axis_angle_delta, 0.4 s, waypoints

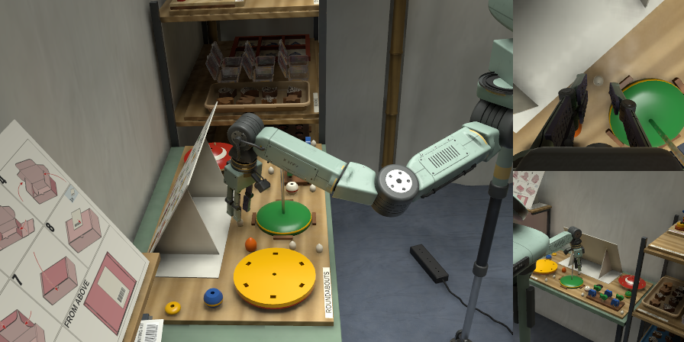R 883 -34 74, 11 -14 -98, -80 -60 0, 32. Base. Camera 935 1151 916, -7 -85 -53, -99 12 -6

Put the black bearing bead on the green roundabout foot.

position: 0.3 -0.3 -3.6; rotation: 0.36 0.48 0.80 1.0
base: 0.0 0.0 0.0
